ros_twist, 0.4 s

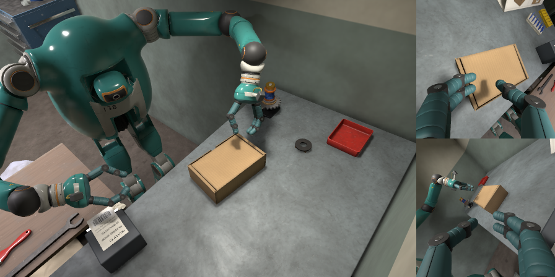R 487 -167 1001, 29 91 -29, 59 -41 -70, 26, tips 0 -22 145, 12 21 147, -12 20 146. L 574 223 992, 29 -49 -82, -43 -84 34, 34, tips 0 26 146, 12 -24 146, -12 -25 147. Base. Camera 1013 -211 1614, -57 38 -72, 64 76 -10

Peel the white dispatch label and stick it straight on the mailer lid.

right_twist: {linear: {x: -0.127, y: -0.220, z: -0.039}, angular: {x: 0.34, y: 0.73, z: -0.65}}
right_gripper: {position: 0.026}
right_thumb: {thumb_x: 0.000, thumb_y: 0.000, thumb_z: 0.000}
right_index: {index_x: 0.000, index_y: 0.000, index_z: 0.000}
right_middle: {middle_x: 0.000, middle_y: 0.000, middle_z: 0.000}
left_twist: {linear: {x: 0.045, y: 0.064, z: 0.003}, angular: {x: 0.09, y: 0.71, z: 0.65}}
left_gripper: {position: 0.034}
left_thumb: {thumb_x: 0.000, thumb_y: 0.000, thumb_z: 0.000}
left_index: {index_x: 0.000, index_y: 0.000, index_z: 0.000}
left_middle: {middle_x: 0.000, middle_y: 0.000, middle_z: 0.000}
cmd_vel: {linear: {x: 0.000, y: 0.000}, angular: {z: 0.000}}
